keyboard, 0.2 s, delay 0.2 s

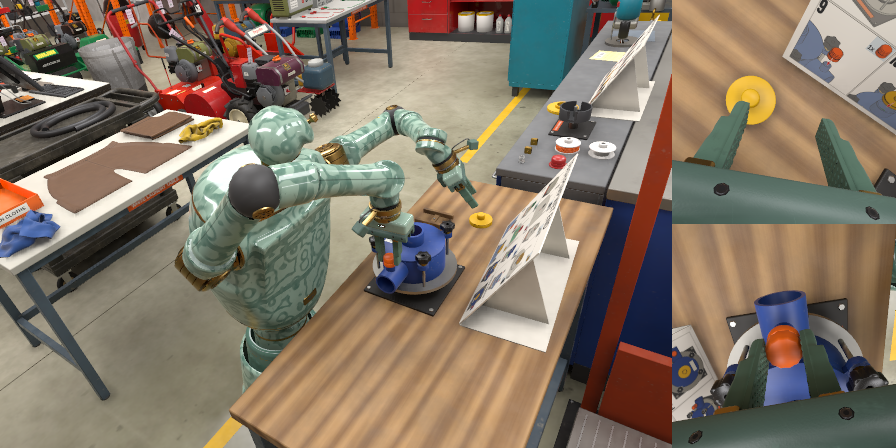R 32 703 856, 0 100 0, -86 0 51, 29. L 291 752 1146, 53 84 -9, -16 0 -99, 60. Base. Camera 1717, -8 57 82, 99 13 0

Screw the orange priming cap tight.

R> z15
